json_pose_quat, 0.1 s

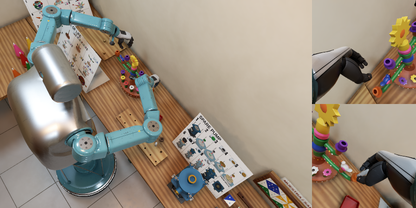R 550 13 217, 1 2 -100, 96 27 1, 21, tips 15 29 125, 21 64 125, 4 64 125. L 541 320 262, 0 -1 -100, -99 12 0, 29, tips 15 -25 124, 21 -69 126, 4 -69 125. Base. Camera 50 -596 1532, 31 34 -89, 85 -53 10
{"right": {"position": [0.550, 0.013, 0.217], "rotation": [0.003, -0.605, -0.796, -0.010], "gripper": 0.021, "thumb": [0.015, 0.029, 0.125], "index": [0.021, 0.064, 0.125], "middle": [0.004, 0.064, 0.125]}, "left": {"position": [0.541, 0.320, 0.262], "rotation": [0.004, 0.662, -0.749, 0.005], "gripper": 0.029, "thumb": [0.015, -0.025, 0.124], "index": [0.021, -0.069, 0.126], "middle": [0.004, -0.069, 0.125]}, "base": [0.000, 0.000, 0.000]}

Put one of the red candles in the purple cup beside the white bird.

{"right": {"position": [0.550, 0.013, 0.222], "middle": [0.004, 0.065, 0.125]}}
